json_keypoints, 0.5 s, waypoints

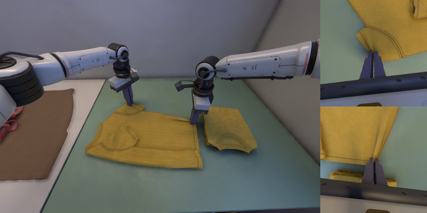R 511 -125 815, 0 0 -100, 100 -6 0, 4. L 614 185 815, 0 0 -100, -82 57 0, 5. Base. Head 3 45. Camera 150 4 1261, 71 4 -71, 5 -100 0
{"right": {"points": [510.9, -125.4, 934.5, 499.1, -124.8, 814.5, 523.1, -126.2, 814.5]}, "left": {"points": [614.1, 185.5, 934.5, 604.0, 192.4, 814.5, 624.2, 178.2, 814.5]}, "base": [0.0, 0.0, 0.000], "head": [0.052, 0.787]}

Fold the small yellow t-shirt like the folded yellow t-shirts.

{"right": {"points": [512.5, -125.2, 933.5, 499.0, -124.5, 813.6, 525.4, -126.3, 813.5]}, "left": {"points": [615.0, 185.6, 933.5, 604.0, 193.1, 813.5, 625.9, 177.7, 813.5]}, "base": [-0.2, 0.0, 0.000], "head": [0.053, 0.788]}
